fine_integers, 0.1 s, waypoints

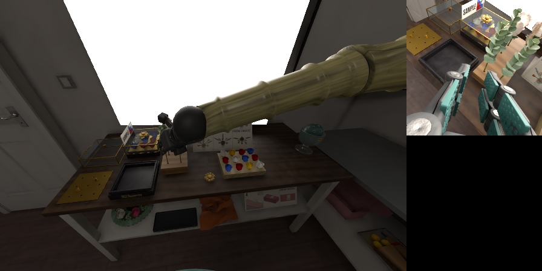R 512 212 1080, 46 55 -70, 70 -70 -9, 26. Base. Camera 138 14 1394, 82 13 -55, 16 -99 0
51243,21168,107986,-24143,-9425,-9592,2608,0,0,0

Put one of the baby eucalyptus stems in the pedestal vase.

56502,18100,102646,-22525,-10789,-10810,2608,0,-1,7
